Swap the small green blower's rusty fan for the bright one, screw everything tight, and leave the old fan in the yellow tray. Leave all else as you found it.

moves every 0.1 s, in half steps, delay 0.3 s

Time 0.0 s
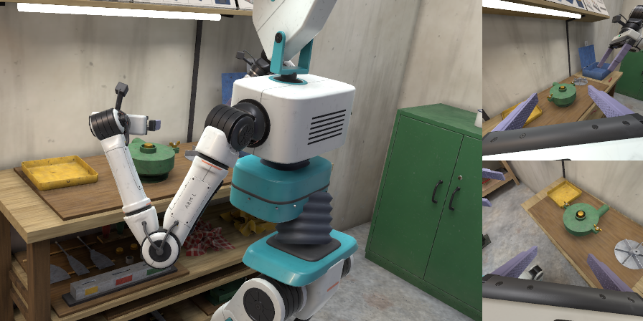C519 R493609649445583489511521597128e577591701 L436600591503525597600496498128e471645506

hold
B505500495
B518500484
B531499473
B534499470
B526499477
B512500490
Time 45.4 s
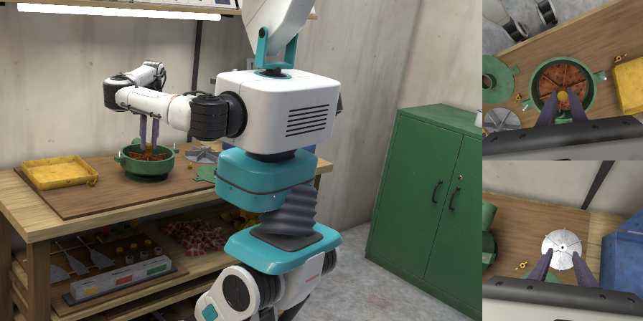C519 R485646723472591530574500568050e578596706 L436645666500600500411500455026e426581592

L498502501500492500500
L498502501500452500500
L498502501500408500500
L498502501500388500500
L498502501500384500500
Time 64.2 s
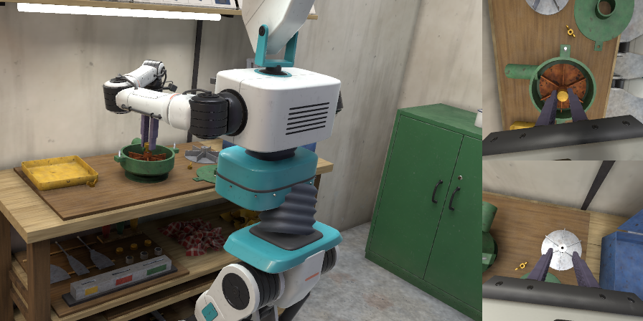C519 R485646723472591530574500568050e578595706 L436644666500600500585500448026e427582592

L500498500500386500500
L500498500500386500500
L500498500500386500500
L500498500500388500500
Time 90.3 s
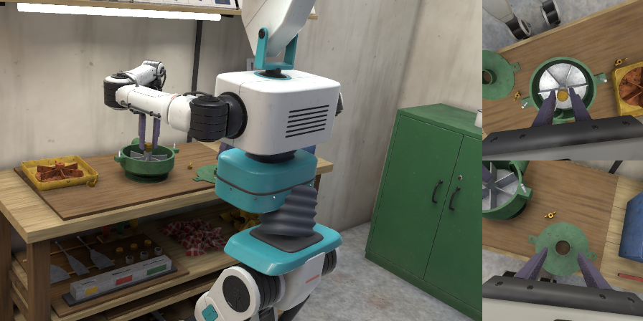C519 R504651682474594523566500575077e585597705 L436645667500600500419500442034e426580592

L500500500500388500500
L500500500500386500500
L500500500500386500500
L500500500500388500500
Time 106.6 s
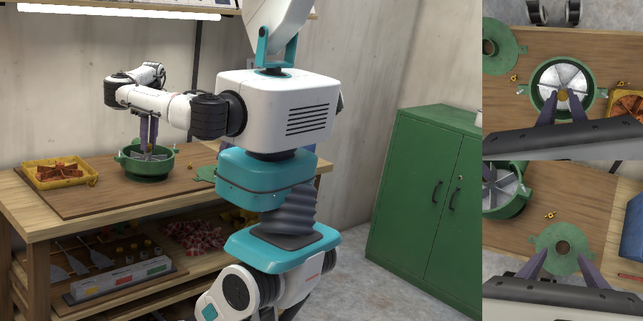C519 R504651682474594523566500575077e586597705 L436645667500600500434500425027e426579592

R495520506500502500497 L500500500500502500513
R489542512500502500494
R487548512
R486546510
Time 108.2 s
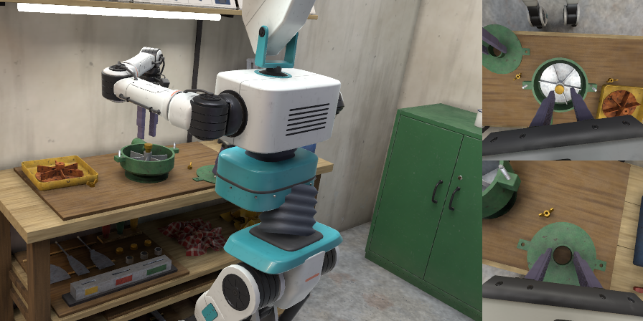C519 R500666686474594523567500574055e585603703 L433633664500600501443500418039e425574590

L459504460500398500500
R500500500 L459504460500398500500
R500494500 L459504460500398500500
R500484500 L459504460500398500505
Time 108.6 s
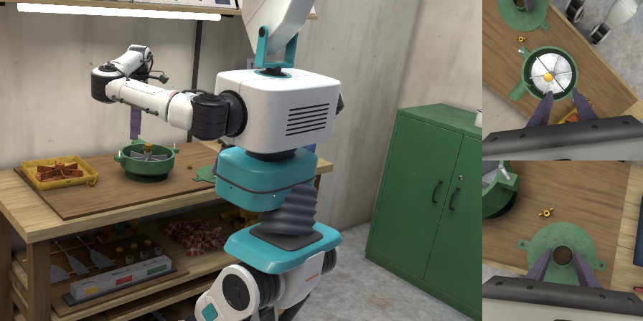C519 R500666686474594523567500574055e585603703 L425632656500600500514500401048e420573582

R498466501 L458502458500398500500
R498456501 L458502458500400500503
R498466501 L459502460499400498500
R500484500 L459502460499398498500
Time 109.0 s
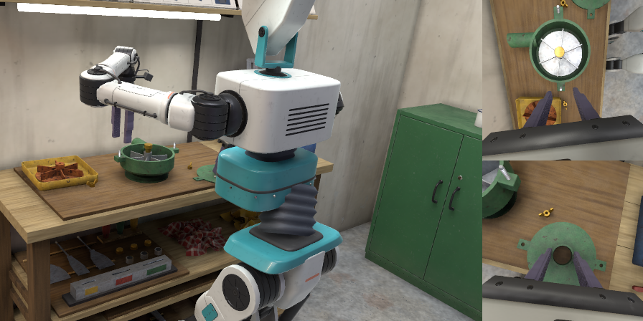C519 R500664686475594522567500574055e585603703 L416633647500600500580501440054e416574573

R500492500 L458502458498398501500
L461502460498400501505
L462502463500406500500
L465502467501416502500
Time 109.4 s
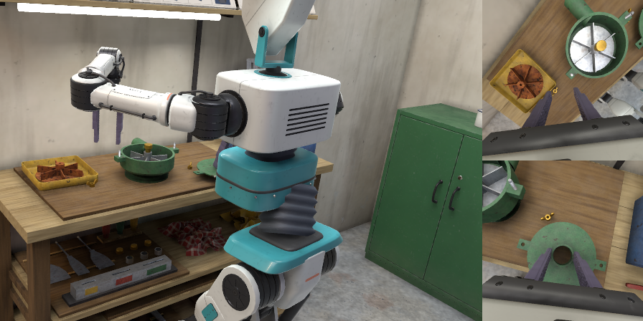C519 R500659686475594523567500574055e584601704 L406634638500600500599500514057e413575564

L473502473501436502500
L482500482500456500500
L491500492500478500500
hold
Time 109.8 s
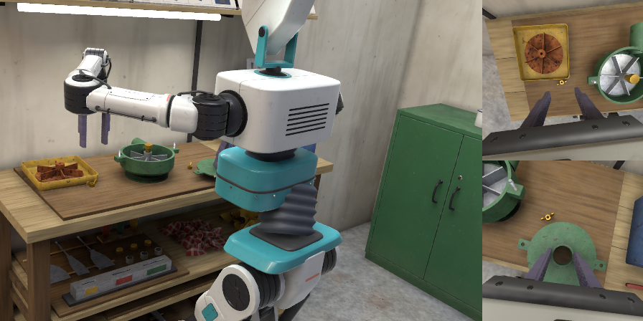C519 R500659686475594523567500574055e584600704 L398634630500600500568500573062e412575557

hold
R500472500
R500446500
R500420500
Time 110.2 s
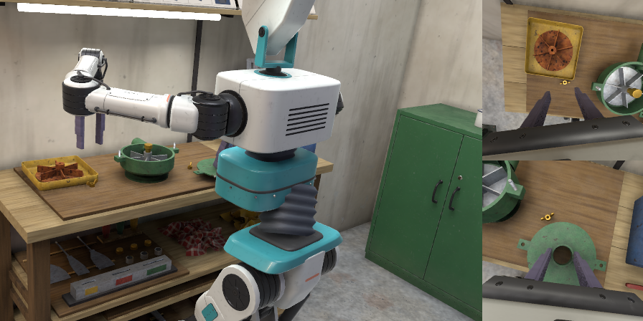C519 R500659686475594523567500574055e584600704 L397634628500600500557500582062e411576555

R494406495e479460515
R473406487
R449416478
R420446463e388478502 L499500498
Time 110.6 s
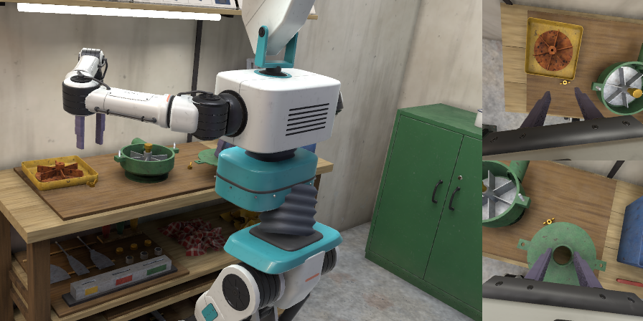C519 R500647686475594522567500574055e583597705 L397634628500600500557500582062e411576555

R400478451e377472493
R392494447e380480482
R388496448e385476470
R388498448e393468463
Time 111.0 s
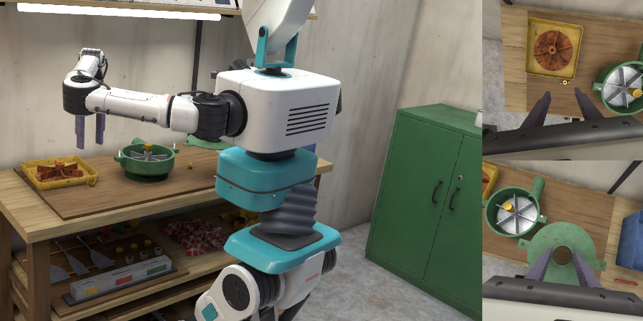C519 R487633679475594522567500574055e565590707 L397634628500600500557500582062e411576555

R390498447e398476453
R398498451
R410496456
R432496468
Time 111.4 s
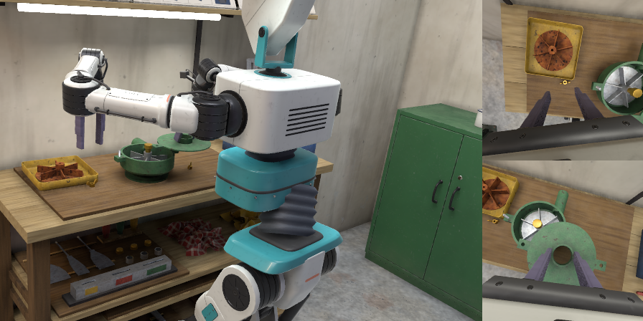C519 R462633668476594523567499574055e539584701 L397634628500600500557500582062e411576555

R454496478
R476496490
hold
R500496500
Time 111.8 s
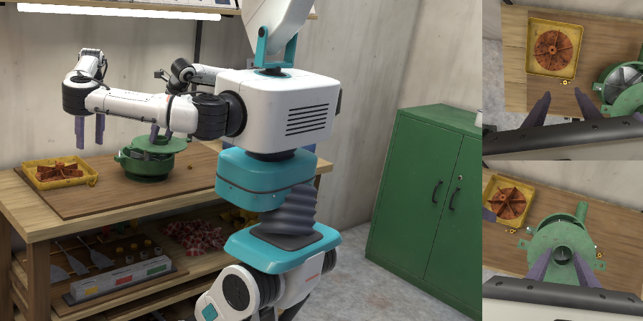C519 R445634659475594523567500574055e521583689 L397634628500600500557500582062e411576555

hold
R498496501
R491496511
R484498522
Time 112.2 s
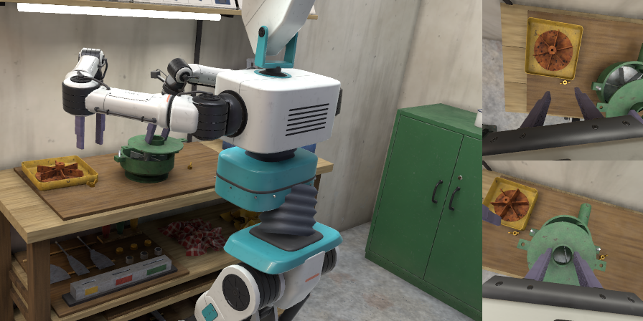C519 R443634658475594523567500574055e519582687 L397634628500600500557500582062e411576555

R477498528
R475498528
R478498525
R483498520
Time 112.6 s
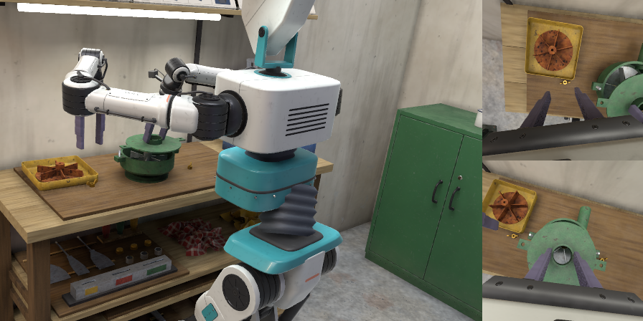C519 R440634662475594522567500574055e519582687 L397634628500600500557500582062e411576555

R491504511
R497510503
R501516498
R502518499
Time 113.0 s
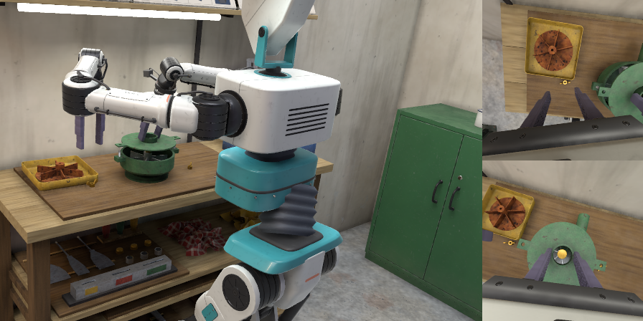C519 R435635667475594523567500574055e518582686 L397634628500600500557500582062e411576555

R502520499
R502520499
R501518498
R501514498
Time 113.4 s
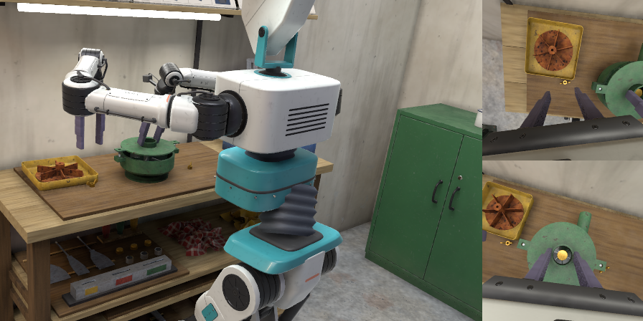C519 R435640667475594523567500574055e519584686 L397634628500600500557500582062e411576555

R500506500
hold
hold
R500502500500500500517
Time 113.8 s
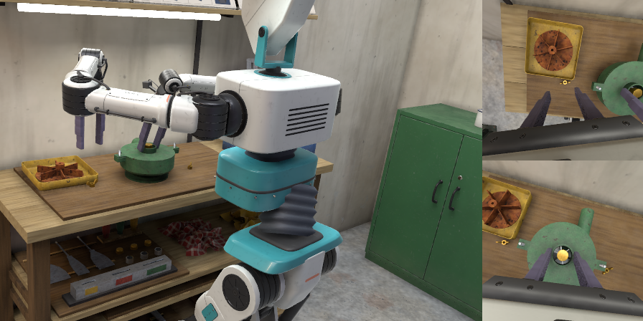C519 R435645667475594523567500574055e519587686 L397634628500600500557500582062e411576555

hold
hold
hold
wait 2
R502496499
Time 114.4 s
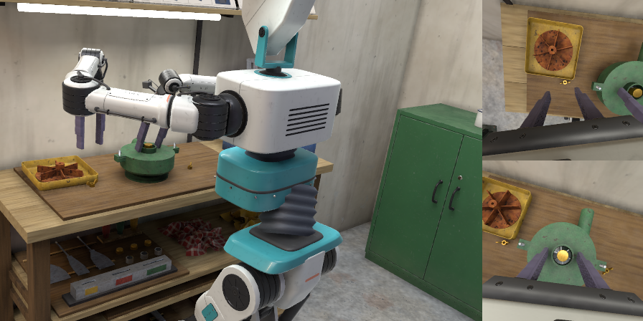C519 R435645667475594523567500574072e519587686 L397634628500600500557500582062e411576555

R502480499
R506458498
R518444503499494496500 L500500500
R534446515497488490496 L501502502
R557474537495474483500 L506510505
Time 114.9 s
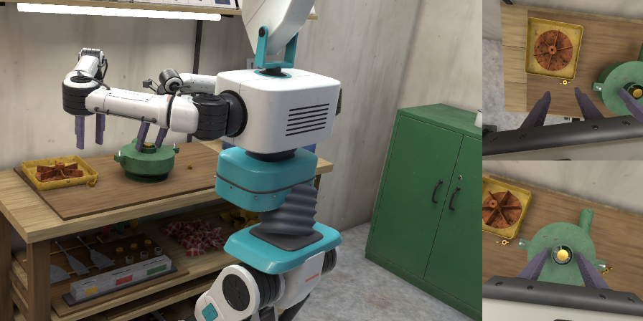C519 R435643667474594523567500574072e519586686 L397634628500600500557500582062e411576555

R580504558493462475493 L508520506
R589518567490456474500 L509524508
R591520567488454474500 L509520508
R583518563487458479500 L506510505
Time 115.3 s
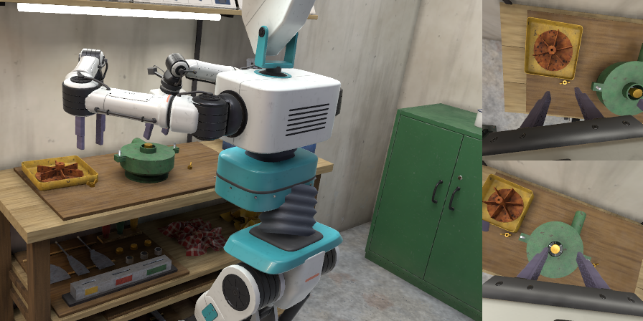C519 R443633671479596519558497581068e524581691 L397635629500600500557500582062e411576555

R573516555488464481497
R556514542492472486500
R537508526493480492500
R519504513496490495500
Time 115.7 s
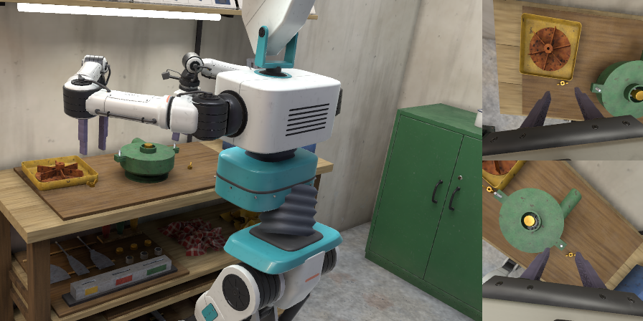C519 R462637686492600505527497596065e539582701 L399639630500600500557500582062e411578556

hold
R500500500
hold
R500502500502500499494 L502504499500500500494
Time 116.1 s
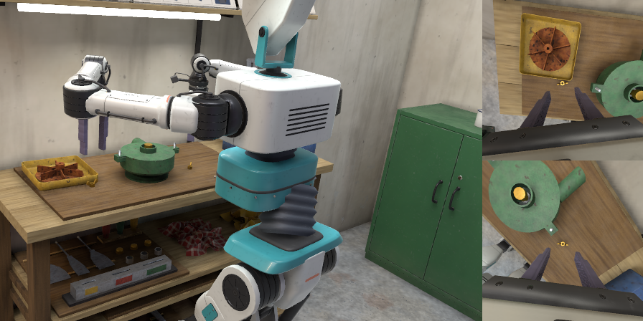C519 R471639692499600499512501599062e545583704 L399639630500600500557500582062e411578556

R498522501 L503522497500506500500
R498546499500498500500 L505546494498512501500
R498572501 L503572497498510501500
R498588501500500500500 L502588499
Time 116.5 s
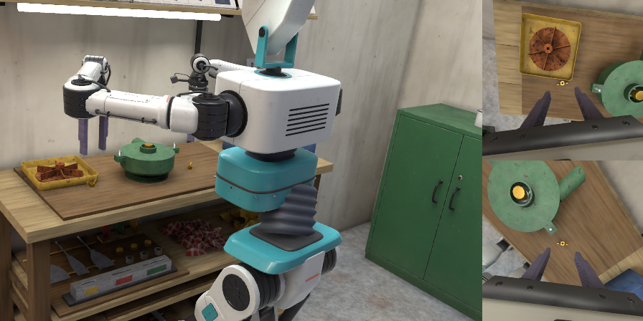C519 R471639692500600500512500599062e545583703 L399639630500600500557500582062e411578556

R500582500 L500582500
R500564500 L500566500502500499500
R500550500 L500550500
R500538500 L500538500
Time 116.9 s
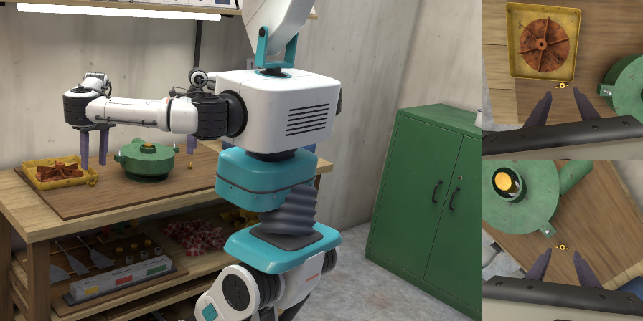C519 R471654692501600500511500599056e545590703 L400654629500600499562501578056e412584556

R500524500 L500524500
R500512500 L500512500
R500506500
hold
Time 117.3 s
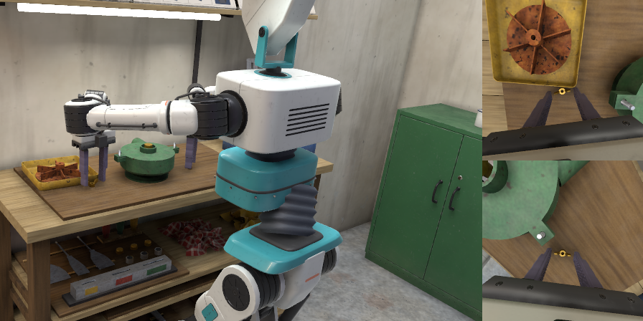C519 R471666692501600500511500599056e545595701 L400666629500600500562500578056e412589556

L500500500
R499500498500500500460 L500500500500500500460
R499500498500500500460 L500500500500500500460
R500500500500500500460 L500500500500500500460
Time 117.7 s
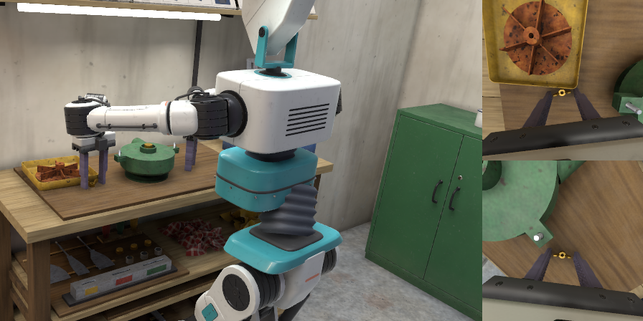C519 R471668692500600500511500599056e545596701 L400668629500600500562500578056e413590556

L500500500500500500460
R500500500500500500460 L500500500500500500490
R500500500500500500490 L500500500500500500490
R500498500500500500490 L500498500500500500490
R500490500500500500490 L500492500
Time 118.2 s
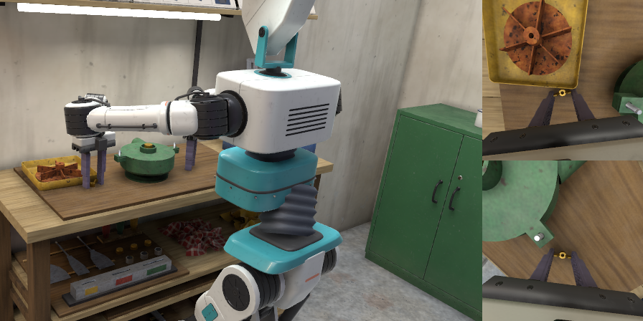C519 R471668692500600500511500599043e545596701 L400668629500600500562500578042e413590556

R500480500 L500482500
R502470499 L500470500
R500466500 L500464500
R501478502 L500476500
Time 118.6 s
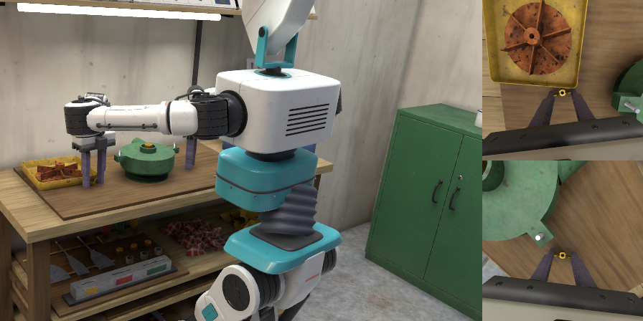C519 R471666692500600500511500599042e545596701 L400667629500600500562500578042e412590556

R500492500
hold
hold
R500480500 L500480500e498484501
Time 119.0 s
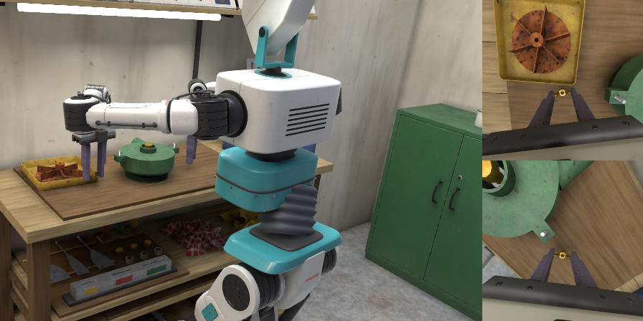C519 R471661692500600500511500599042e545593702 L400661629500600500562500578042e412587555

R500456500 L500456500
R501430502 L500434500
R500416500 L500420500
R495406497 L502410501
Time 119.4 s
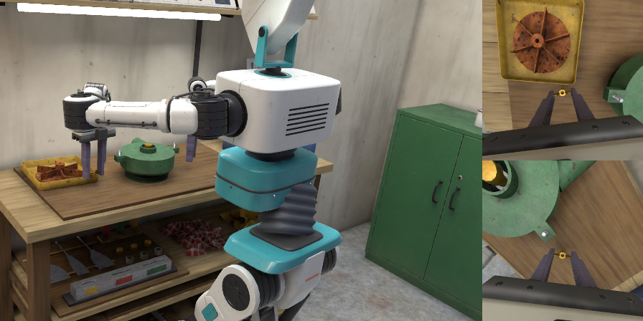C519 R471658692500600500511500599042e545592702 L400658629500600500562500578042e412586555

R487410491499506498500 L509412510498502499500
R473436485499536498500 L531434535498510499500
R458468479500568500500 L551460558500516500500
R451488477500578500500 L555484567500518500500
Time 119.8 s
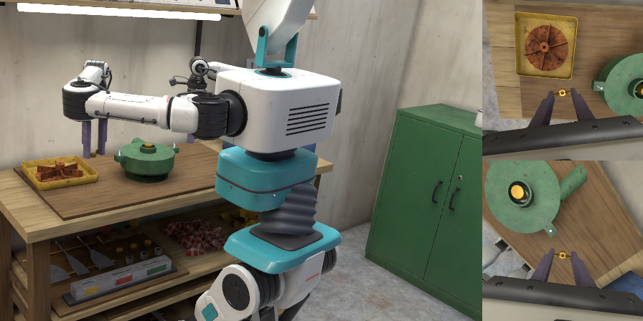C519 R470639692500600500512500599042e544584703 L400640630500600500562500578042e411579555

R451498475500574500500 L554496561500518500500
R460502479501558502500 L542502548500514500500
R473502485501538502500 L529502533502510499500
R486502494501520502500 L516500518
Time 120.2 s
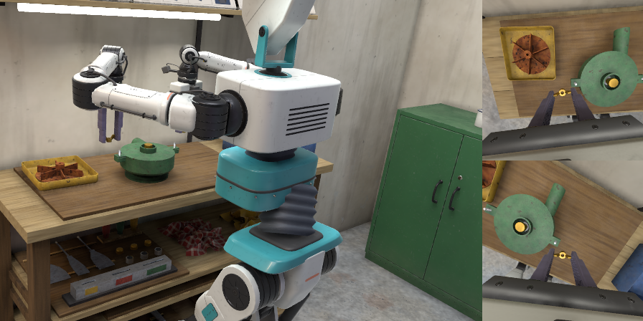C519 R461632687501600499557500582042e535579699 L411632642500600499571500570042e414575566

hold
R500500500
hold
R500502500 L499504498
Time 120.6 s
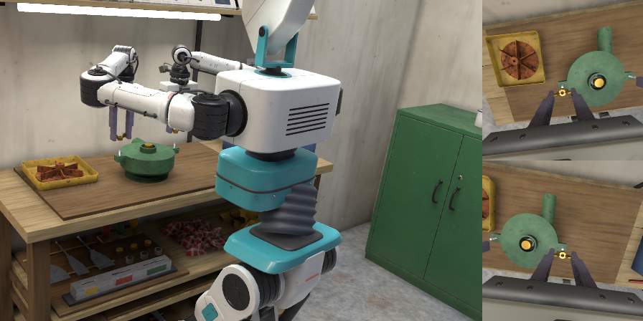C519 R456633684500600500576500565042e529579695 L416633648500600500576500566042e416574574

R500516500 L499516498
R502532499 L499530498
R502536499 L500536500
R500532500 L502532499
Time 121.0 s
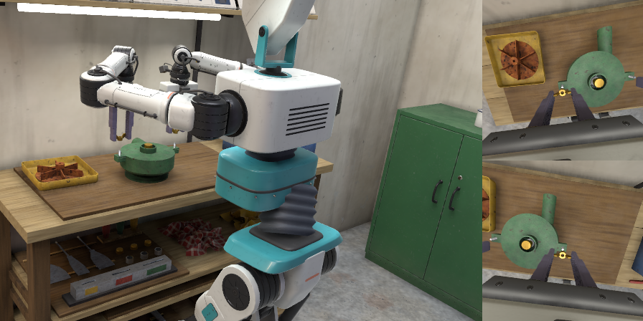C519 R456633684500600500576500565042e529579695 L416633648500600500575500566042e416575573

R500528500 L502528499
R500526500 L500528500
R500522500 L500522500
R500516500500506500500 L500516500501506502500
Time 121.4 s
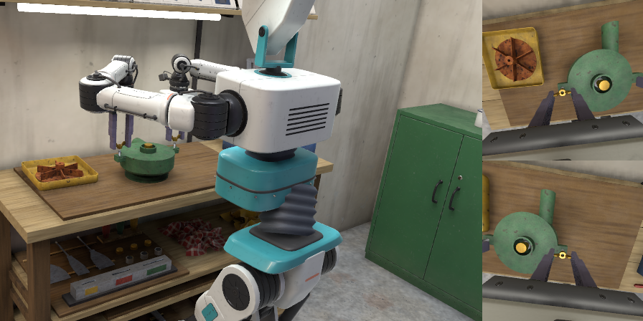C519 R456641684500600500576500565042e530583696 L416640648500600500575500566042e416578573

R500508500500532500500 L498508501501534502500
R500504500500560500500 L498502499500562500500
R500500500500574500500 L496500499500572500500
R500500500500576500500 L496500499500574500500
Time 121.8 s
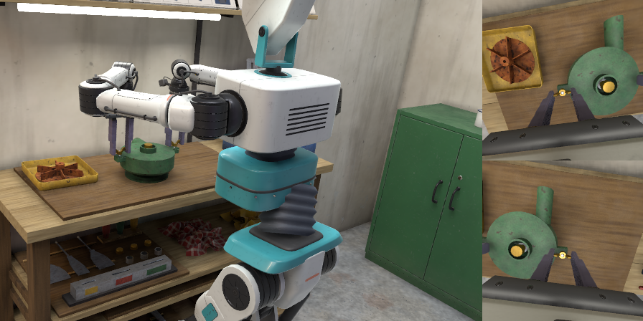C519 R456645684500600500579500561042e530585696 L416645648500600500579500561042e416580573

R500500500500574500500 L496500499500574500500
R500500500500570500500 L496500501500570500500
R500500500500544500500 L498500501500544500500
hold
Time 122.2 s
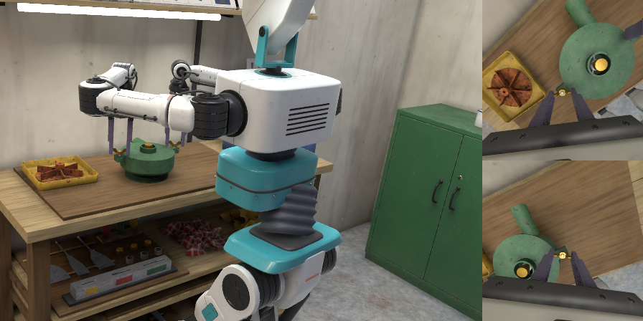C519 R456645684500600500599500510042e530586695 L415645648500600500599500511042e416580572

hold
R500500500500500500510 L500500500500500500510
R500500500500500500508 L500500500500500500508
hold
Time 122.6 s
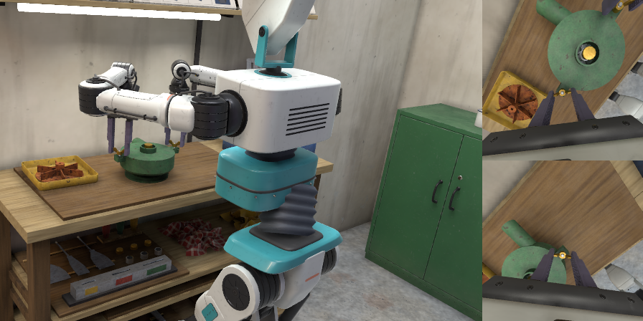C519 R456645684500600500599500484042e530587695 L415645648500600500599500484042e416580572

hold
R499500498 L501500504
R496500480 L505500524
R497500463 L506500540
R512500471 L489500534
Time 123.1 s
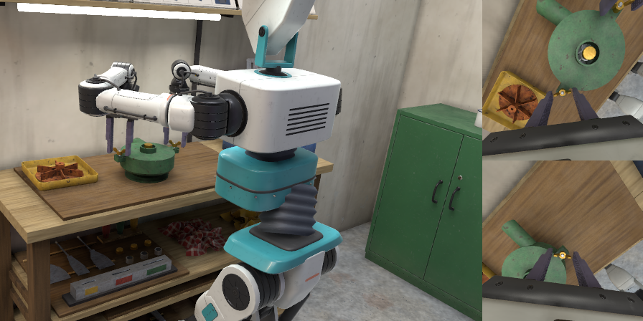C519 R456645684500600500599500484052e530587695 L415645648500600500599500484050e416580572

R526500490500498500500 L475500514500498500500
R516500520500490500500 L484500480500490500500
R501500544499480498500 L499498454501480502500
R506500555499474498500 L494500443500474500500
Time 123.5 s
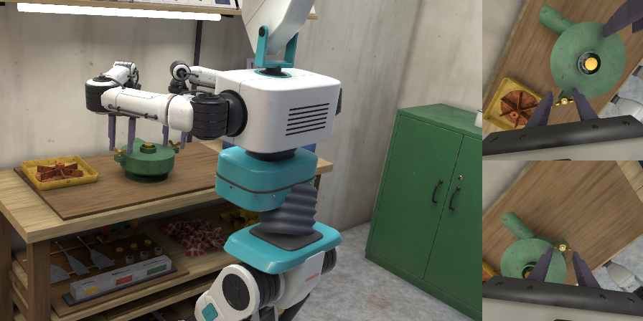C519 R457645679500600500599500484050e530587695 L415645654500600500599500484050e419580579

R518500553500474500500 L482502447499474498500
R530502537501474502500 L471502465500474500500
R536500516502474499500 L462500484500474500500
R538500495501476498500 L462500505500474500500
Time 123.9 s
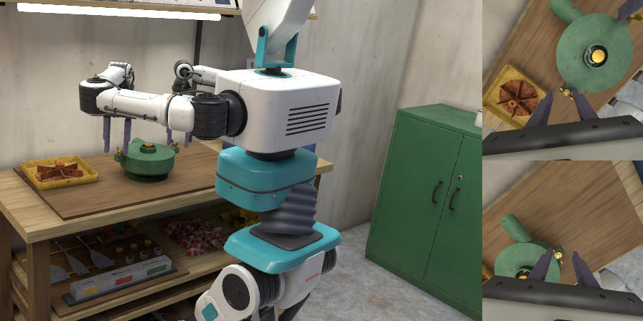C519 R459645686500600500600500497051e533587697 L412645646500600500600500497050e415580571

R532502476500474500500 L468500524500474500500
R518502461500474500500 L482500539498474501500
R503502455499474498500 L497500545501474502500
R485500463498472499500 L515500537501474502500
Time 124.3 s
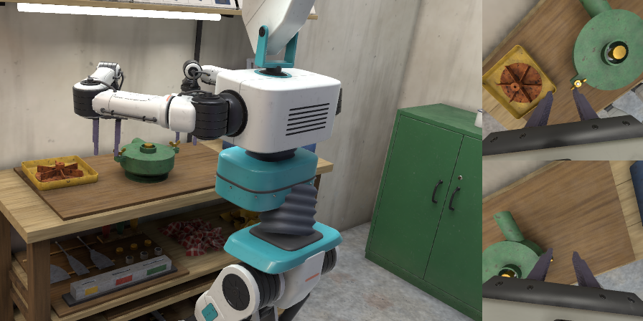C519 R466645690500600500599500517051e540587701 L405645642500600500598500517051e414580567

R470500476498474501500 L530500522501474502500
R459500496500474500500 L539500505502474501500
R454500514500474500500 L547500488502474499500
R458498535500474500500 L542502467502474499500e484500459
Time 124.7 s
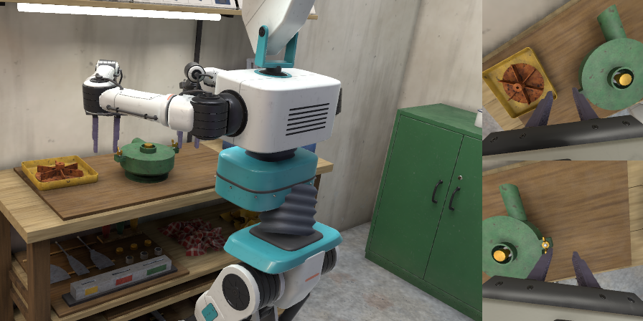C519 R468645683500600500593500537050e540588701 L404645650500600499593500537050e417580577

R467498550501474502500 L531502451499474498500e481494449
R484500553501476502500 L516502447499474498500e482496447
R504502547501476502500 L496500453499474498500e486502454
R522500533501474502500 L478498467498476499500e493502469
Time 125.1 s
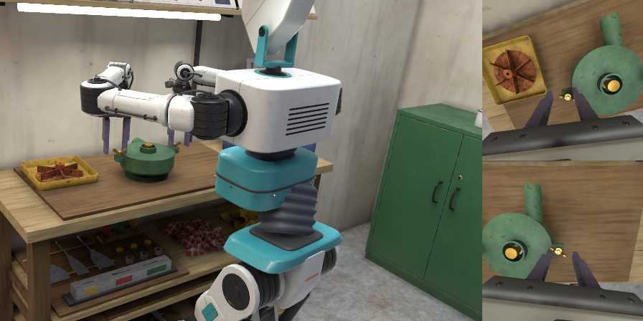C519 R459645685501600500584499555050e532586697 L413645648499600500584500555050e416580572

R535500521502474501500 L465500481498476501500
R541502498500474500500 L459502502498474501500
R540502480499474498500 L460502518498474501500
R528502467499474498500 L472500533500474500500
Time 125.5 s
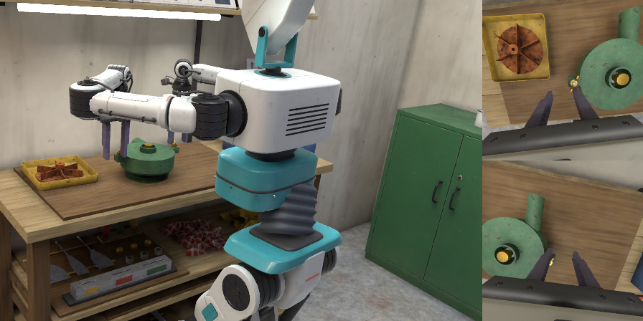C519 R459645695500600500571500570051e533585698 L413645638500600500571500570051e413580563

R509502460500474500500 L491498540500474500500
R487500464500474500500 L513500536501474502500
R469500472499474498500 L531500528501474502500
R452500485498474499500 L548500513502474501500
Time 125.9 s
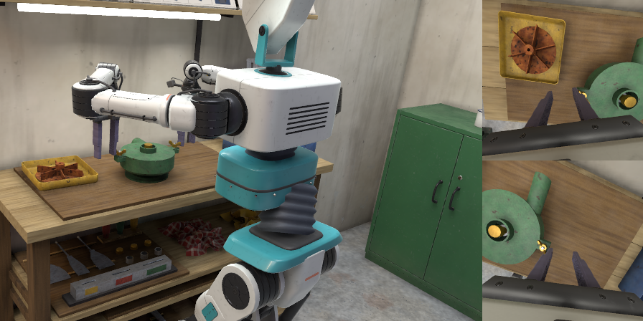C519 R466646692500600500556500583050e540585701 L405646641500600499556500583050e414580567

R442500503498474501500 L555500496502474499500
R446500520501474502500 L554500480499474498500
R458498533501476502500 L544502466499476498500
R479500540501476502500 L521502460500476500500
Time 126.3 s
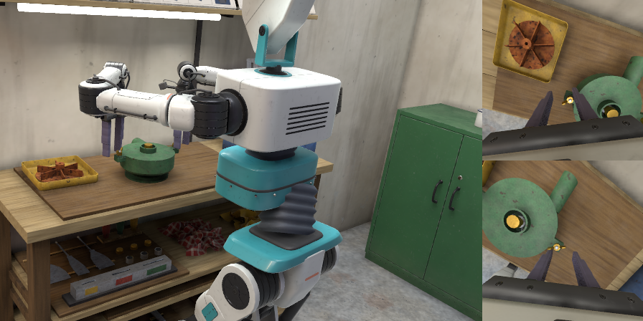C519 R461646686501600500538500592050e534585698 L411646647499600500538501593050e416580572

R497500540501474502500 L501502460500474500500
R519500534502474501500 L481500466498474499500
R535500525502476501500 L465500475498476499500
R544500508500482500500 L457502494500480500500
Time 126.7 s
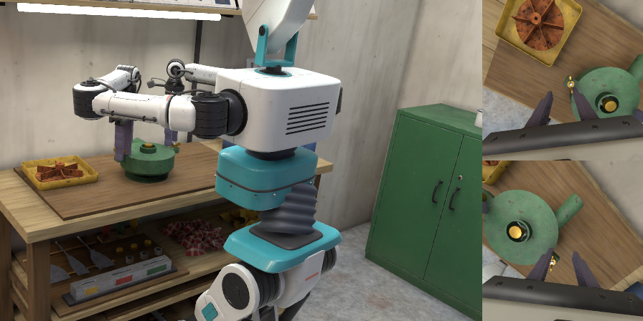C519 R452646692501600499519501598051e526583693 L420646641499600500519500598051e414581566

R547502490499488498500 L453502512500486500500
R536502473 L464500527
R518502463 L482500537
R497500461 L503500539
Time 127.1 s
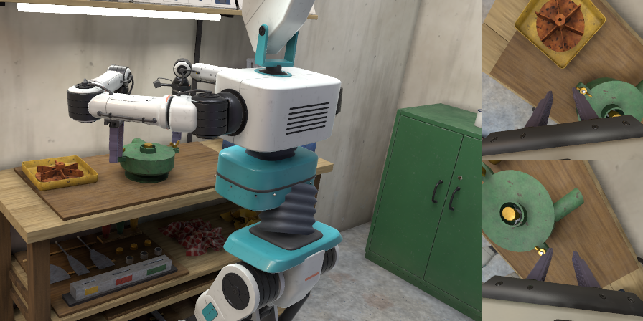C519 R458646697500600500502500600050e533583697 L414646636500600500501500600050e412581561

R483502463 L517500537
R484500475 L516500525
R495500489 L507500510
R500500487 L500500513
